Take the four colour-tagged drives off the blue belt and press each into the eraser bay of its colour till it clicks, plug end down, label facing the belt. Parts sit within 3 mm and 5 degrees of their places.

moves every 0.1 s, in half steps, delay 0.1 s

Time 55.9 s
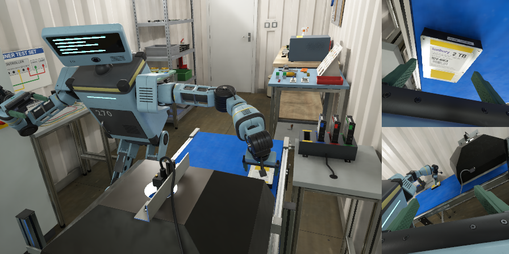C522 R337578510592512464462529412110e268624584 L566656490516588546406499534110e534587535

L505530516
L505522509
L502510506
hold
L500500500
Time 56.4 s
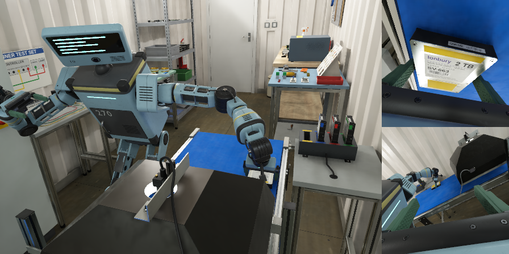C522 R337578510592512464462529412110e268624584 L567662493516588545406500534110e534587536

L499500498500500500460
L500500500500500500460
L500500500500500500460
L500500500500500500490
L500502500500500500490
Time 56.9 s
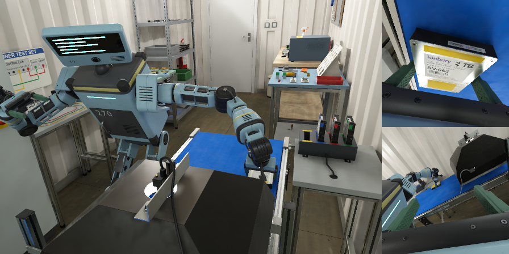C522 R337578511592512464462529412110e268624584 L567662493516588545406500534101e534587536

L500502500500500500490
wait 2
L501472502
L504442502497498500500
L511428507491492495500
L520430515483484491500
L527442522478478489500
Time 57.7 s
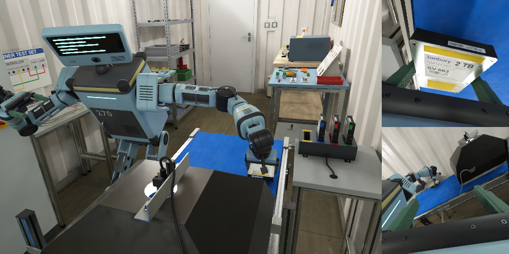C522 R337578510592512464462529412110e268624584 L569651494516590541405503530101e536589545

L530458525476478489500
L531468526474478487500
L532472523474476487500
L532476523476476489500
L532476523476478489500
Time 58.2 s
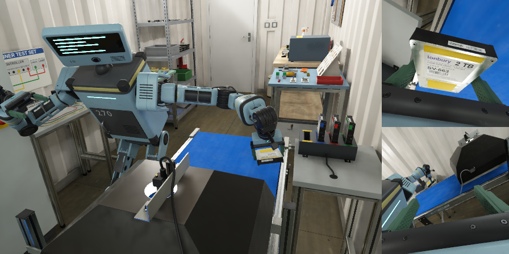C522 R337578510592512464462529412110e268624584 L577641500519595523402518506101e538593560

L532476523474478487500
L532476523474478487500
L532476523473478488500
L532476523473478488500
L531476526476478489500
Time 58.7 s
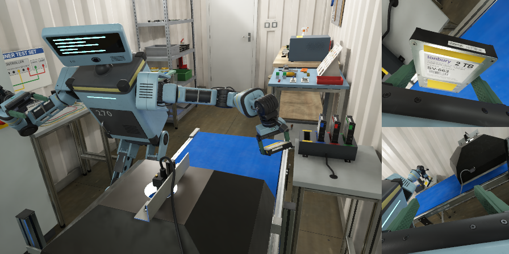C522 R337578510592512464462529412110e268624584 L586636507526596504406527480101e536598573

L533476525476478489500
L533476525474476487500
L532474523474476487500
L533474525473478488500
L531474526474478490500
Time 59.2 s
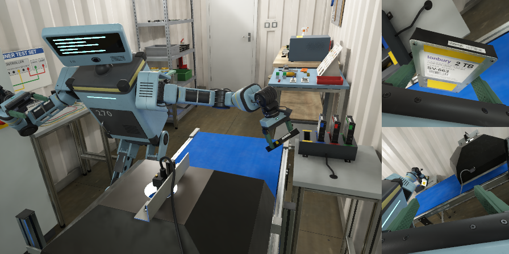C522 R337578510592512464462529412110e268624584 L595631514538592488416528453101e533603582

L531474526476476489500
L533474525474478487500
L533474525474478487500
L531472526473478488500
L531472526474476490500
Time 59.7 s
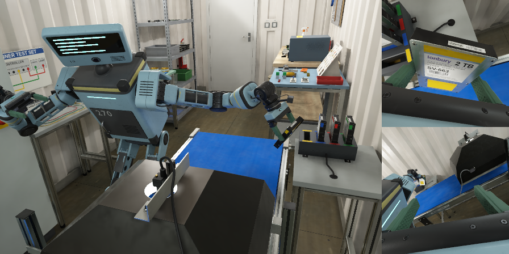C522 R337578510592512464462529412110e268624584 L604625521550583477431522431101e530608588

L532474528474476490500
L532472528474478487500
L532472528474478487500
L531474526476478489500
L528474526477478490500
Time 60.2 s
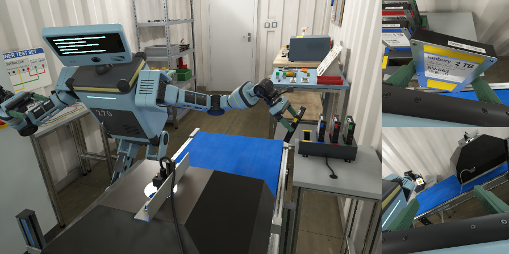C522 R337578510592512464462529412110e268624584 L613618528564571470450509414101e527613590

L523478522480482491500
L517484515485488491500
L509488508493494495500
hold
hold
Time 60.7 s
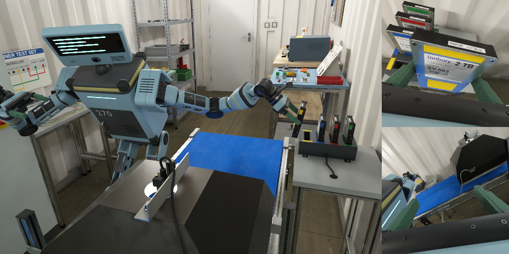C522 R337578510592513464462529412110e268624584 L619615532571563470461500408101e526616591

L497498500499500498500
hold
L502496503
L520494522498500494500
L542496546496498488500
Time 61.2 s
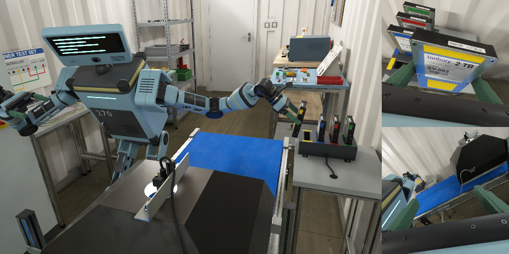C522 R337578510592512464462529412110e268624584 L619615533572562470461500408101e525616591

L562500568493498485500
L568502576493498482500
L563518572493498482500
L552534558496498485500
L529544533497498493500
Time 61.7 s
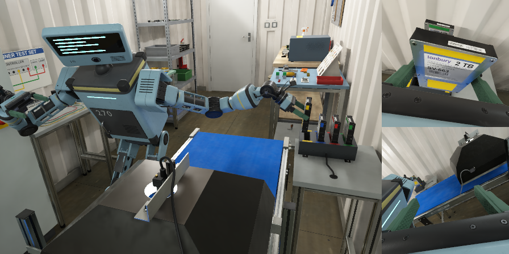C522 R337578511592512464462528412110e268624584 L635619550580550468463500407101e524617594

L509544511
L498532501e491522492
L497520500
L497516500
L498516501
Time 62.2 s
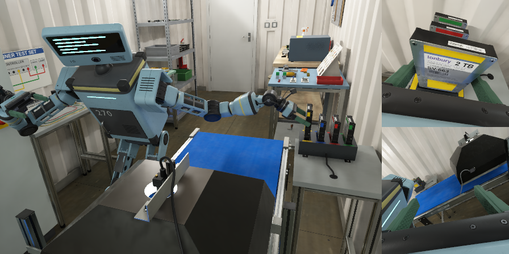C522 R337578510592512464462529412110e268624584 L638628552581549468463500407101e522621592

L500520500
L500530500
L497538502
L497536500
L494522499
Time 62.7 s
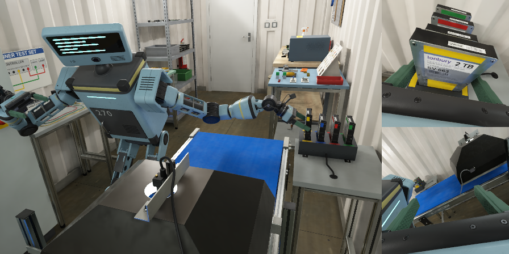C522 R337578510592513464462529412110e268624584 L638635553582548468464500407101e521624591

L494518499500502500500
L494518499
L496520501
L494518499
L496522501
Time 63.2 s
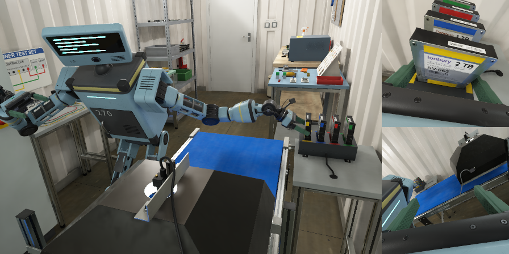C522 R337578511592512464462529412110e268624584 L638639553583547469465500406101e520626591

L497524500
hold
L496516501
L496506501
L494498499
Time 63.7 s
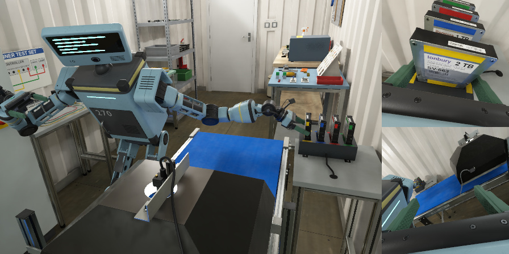C522 R337578510592512464462529412110e268624584 L638639553583547469464500407101e520625591

L494492499
L494490499
hold
hold
hold
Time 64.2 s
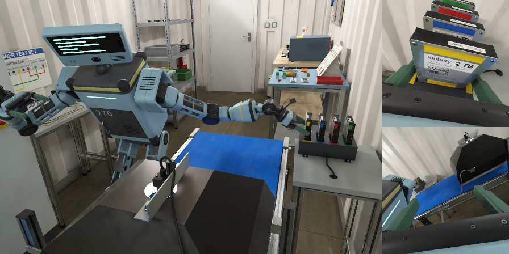C522 R337578510592513464462528412110e268624584 L638639552582548469464500407101e520625591

hold
L494498499
L494502499
L496508501
L496512501
L496514501
L496520501
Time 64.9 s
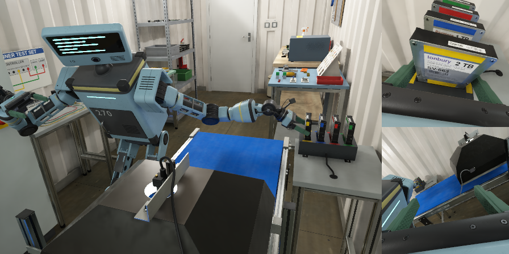C522 R337578511592512464462529412110e268624584 L638639553582547468464500407101e520625591

L496524501
L496530501
L496534501
L496540501
L496544501
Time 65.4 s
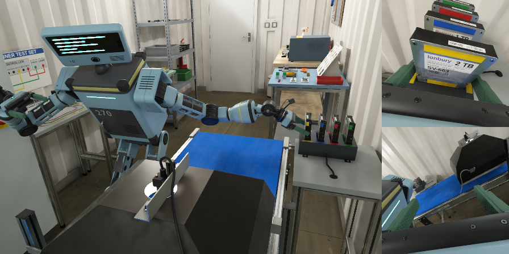C522 R337578511592512464462529412110e268624584 L638639553583545468464500407102e520626591

L496544501
L502502499500500500500
L502500499
hold
L500500497
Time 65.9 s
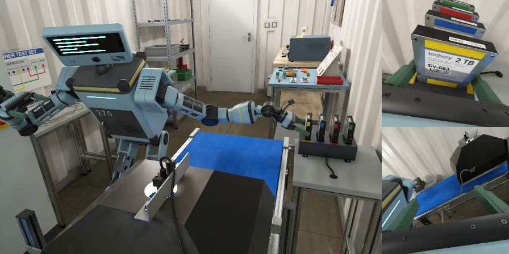C522 R337578511592512464462529412110e268624584 L639640553584544468464499407101e519626591

hold
hold
L500496497
L500494497
L500492497
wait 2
L500496497500500500510
L500498497
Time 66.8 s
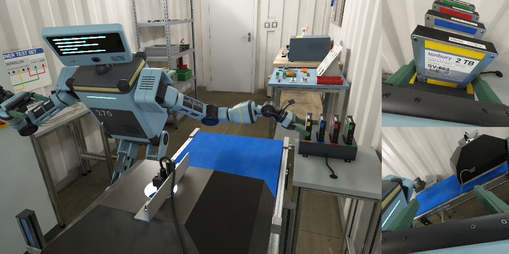C522 R337578511592512464462528412110e268624584 L639640553584545468464499407101e519626591

hold
L497502502
L483492508
L464480516
L445470524501500502500
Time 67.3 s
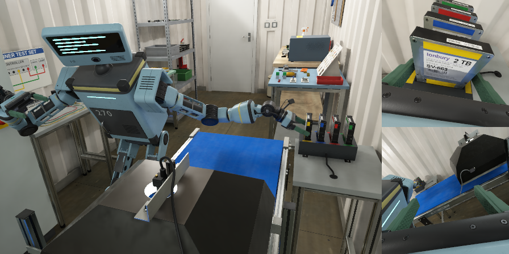C522 R337578510592512464462529412110e268624584 L636638553584544468464500407110e517627594

L432462527502500506500
L423456528506500513500e467498552
L417454531510502522500e476482553
L418454532512502528500
L420452531513500533500
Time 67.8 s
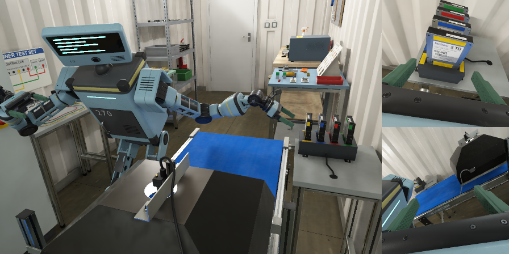C522 R337578510592512464462529412110e268624584 L617626561578555470464500407110e510625608

L424454530512500534500
L430458525512502531500
L442466521511502527500
L457476517509500521500
L478486510504500512500
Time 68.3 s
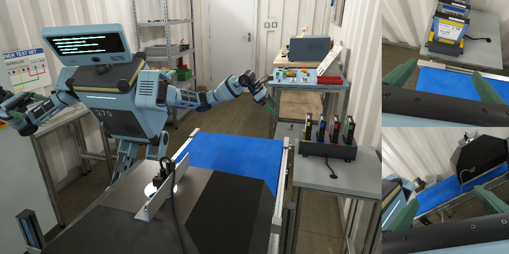C522 R337578511592512464462529412110e268624584 L599615568561576477464501407110e510612617

hold
hold
hold
hold
hold
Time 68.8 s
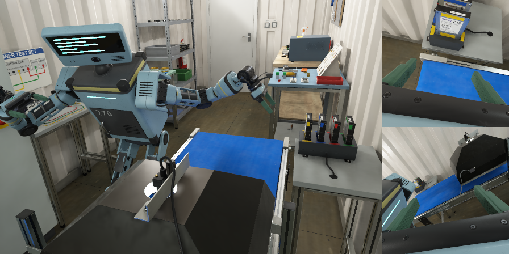C522 R337578510592512464462529412110e268624584 L597614569558578478464500407110e511611617

hold
hold
hold
hold
hold
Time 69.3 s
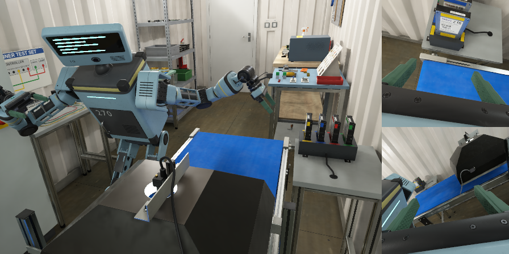C522 R337578510592512464462529412110e268624584 L597614569558578478464500407110e511611617

done
